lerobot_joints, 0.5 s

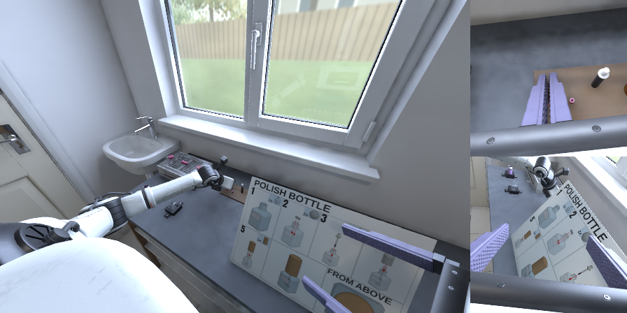R joints 17 22 -15 141 -114 82 -24, 364 -1 275, 29 85 -44, 96 -24 16, 128. L joints 19 51 -26 90 -149 52 35, 595 442 26, 65 13 -75, 20 -98 0, 5. Torso joints 362. Base. Camera 140 55 591, 66 51 -55, 61 -79 0
{"right_j1.pos": 17.1, "right_j2.pos": 21.8, "right_j3.pos": -15.0, "right_j4.pos": 140.6, "right_j5.pos": -113.9, "right_j6.pos": 82.4, "right_j7.pos": -24.0, "right_grip.pos": 100, "left_j1.pos": 19.3, "left_j2.pos": 50.6, "left_j3.pos": -26.1, "left_j4.pos": 89.6, "left_j5.pos": -149.4, "left_j6.pos": 52.3, "left_j7.pos": 35.5, "left_grip.pos": 4, "t1.pos": 361.6, "forward.pos": 0.0, "left.pos": 0.0, "turn_left.pos": 0.0}

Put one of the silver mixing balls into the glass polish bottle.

{"right_j1.pos": 17.1, "right_j2.pos": 21.8, "right_j3.pos": -15.0, "right_j4.pos": 140.7, "right_j5.pos": -113.8, "right_j6.pos": 82.4, "right_j7.pos": -23.9, "right_grip.pos": 100, "left_j1.pos": 19.1, "left_j2.pos": 51.4, "left_j3.pos": -25.1, "left_j4.pos": 92.1, "left_j5.pos": -149.5, "left_j6.pos": 55.8, "left_j7.pos": 37.8, "left_grip.pos": 0, "t1.pos": 361.5, "forward.pos": 0.0, "left.pos": 0.0, "turn_left.pos": 0.0}
